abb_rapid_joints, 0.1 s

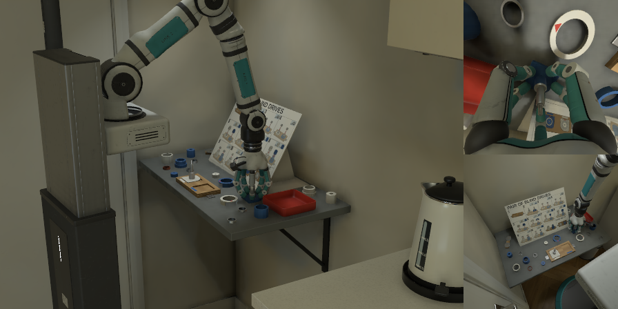R joints 13 45 120 0 15 -66, 469 -97 24, 0 0 -100, 61 79 0, 40, tips 0 -28 146, 26 -9 147, 17 22 146, -17 23 146, -27 -8 146. Torso joints 787. Base. Camera -678 -1673 792, 53 79 -31, 83 -56 -1
MoveAbsJ [13.5,45.0,120.0,0.0,15.1,-66.0], vmax, fine, tool0;
g_MoveTo 40.2;
Set_thumb [0.0,-28.0,146.2];
Set_index [26.4,-8.6,146.7];
Set_middle [16.7,22.4,146.3];
Set_ring [-16.7,22.9,146.3];
Set_little [-26.5,-8.5,146.3];
Set_torso [787.2];
Set_base [0.0,0.0,0.0];

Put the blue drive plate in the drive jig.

g_MoveTo 32.3;
Set_thumb [0.0,-24.1,146.2];
Set_index [21.7,-6.7,146.7];
Set_middle [13.7,19.5,146.3];
Set_ring [-13.8,20.0,146.3];
Set_little [-22.6,-7.5,146.3];
Set_base [0.0,-0.2,0.0];
